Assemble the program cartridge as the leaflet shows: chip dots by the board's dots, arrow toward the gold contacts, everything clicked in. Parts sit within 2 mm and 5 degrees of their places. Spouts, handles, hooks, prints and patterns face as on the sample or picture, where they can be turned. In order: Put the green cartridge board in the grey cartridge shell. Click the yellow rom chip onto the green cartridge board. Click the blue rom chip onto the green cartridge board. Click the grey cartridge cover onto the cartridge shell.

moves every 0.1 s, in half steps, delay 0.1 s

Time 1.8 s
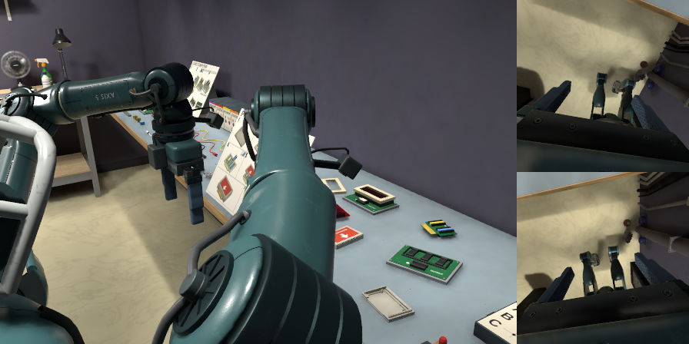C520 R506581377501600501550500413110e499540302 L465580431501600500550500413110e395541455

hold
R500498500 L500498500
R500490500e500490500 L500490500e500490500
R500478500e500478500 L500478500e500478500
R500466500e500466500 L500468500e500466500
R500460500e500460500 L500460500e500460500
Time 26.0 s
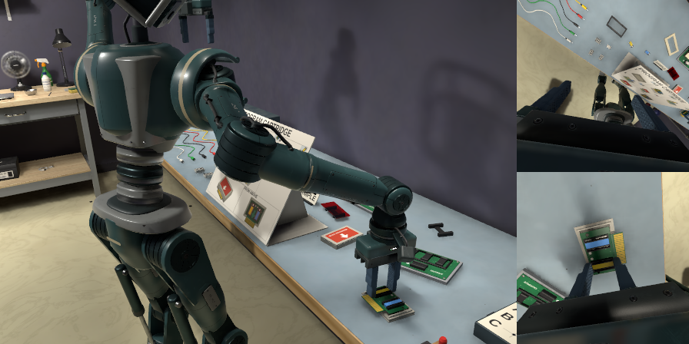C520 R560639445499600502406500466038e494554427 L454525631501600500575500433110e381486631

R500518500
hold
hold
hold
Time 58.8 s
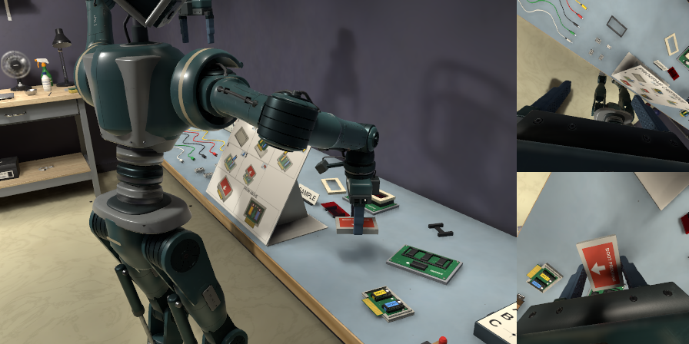C520 R556623486500600500519500598059e509544431 L454525630501600500575500433110e381486631

R512494395500568500500e439504481
R510502396498568500500e449504486
R510508396498568500500e458504490
R510520399500568500500e468508493
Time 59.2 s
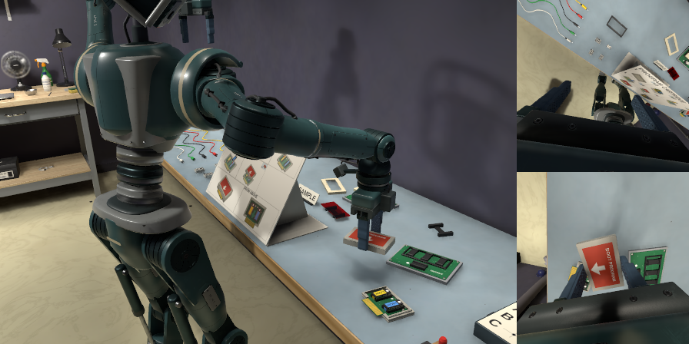C520 R558621464500600500564500577059e496544427 L454525630501600500575500433110e380486631

R508532410500564500500e480514497
R507548434498552500500
R506556460498538500500
R505550482498522500500
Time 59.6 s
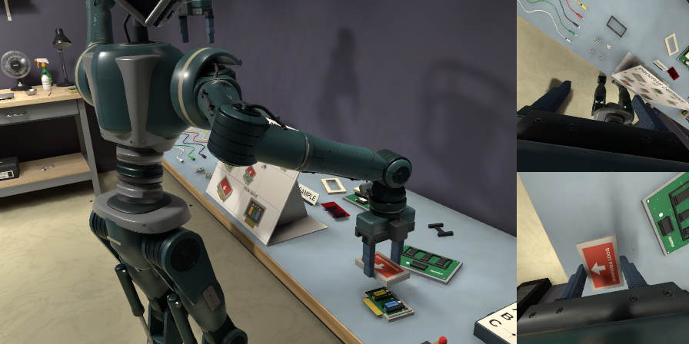C520 R560628445500600500591500542059e492547426 L454525630501600500575500433110e380486631

R502534494
R500516498
R500504500
hold
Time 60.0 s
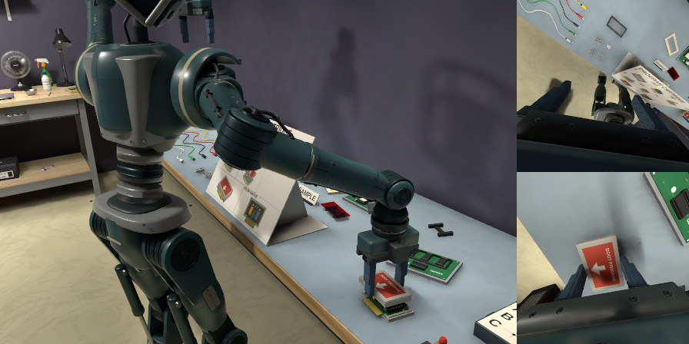C520 R561635443500600500595500533059e494549426 L454525630501600500575500433110e380486631

hold
R504504494
R505510488502500500500
R505514486
R503516488502500500500
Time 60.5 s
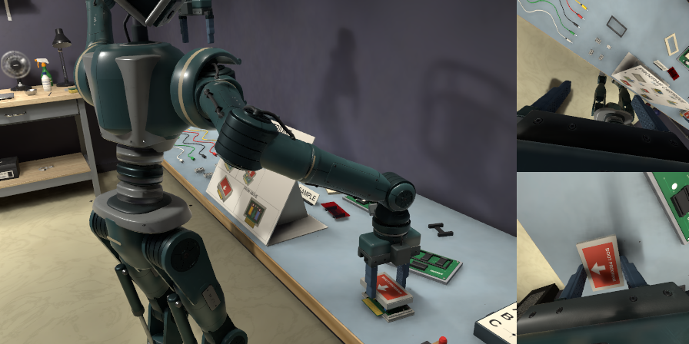C520 R561636442500600500594500533059e495549426 L454525630501600500575500433110e380486631

R504514494
R502514498e504512502
R500516500e502512502
R498520500
